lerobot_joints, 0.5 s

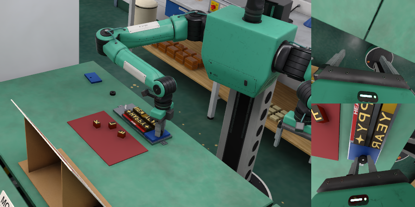R joints 80 36 -95 118 -102 84 163, 468 -102 37, 0 1 -100, -99 -17 0, 26. L joints 114 78 -102 116 -80 98 -141, 467 424 233, 0 0 -100, 0 -100 0, 110. Torso joints 587. Base. Camera 1671 721 1055, -70 -50 -52, -62 78 9
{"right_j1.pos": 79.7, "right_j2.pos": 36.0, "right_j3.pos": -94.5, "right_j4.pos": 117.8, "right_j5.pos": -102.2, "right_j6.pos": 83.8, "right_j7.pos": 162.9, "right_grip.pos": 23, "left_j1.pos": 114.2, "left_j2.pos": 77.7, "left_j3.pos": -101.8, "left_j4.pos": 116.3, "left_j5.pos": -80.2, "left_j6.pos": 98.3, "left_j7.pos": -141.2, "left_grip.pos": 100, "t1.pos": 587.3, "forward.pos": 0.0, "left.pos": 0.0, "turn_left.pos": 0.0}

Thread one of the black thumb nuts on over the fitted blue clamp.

{"right_j1.pos": 80.6, "right_j2.pos": 35.9, "right_j3.pos": -95.3, "right_j4.pos": 117.8, "right_j5.pos": -101.9, "right_j6.pos": 83.5, "right_j7.pos": 144.7, "right_grip.pos": 33, "left_j1.pos": 114.2, "left_j2.pos": 77.8, "left_j3.pos": -101.8, "left_j4.pos": 116.3, "left_j5.pos": -80.2, "left_j6.pos": 98.3, "left_j7.pos": -141.2, "left_grip.pos": 100, "t1.pos": 587.2, "forward.pos": 0.1, "left.pos": 0.1, "turn_left.pos": 0.0}
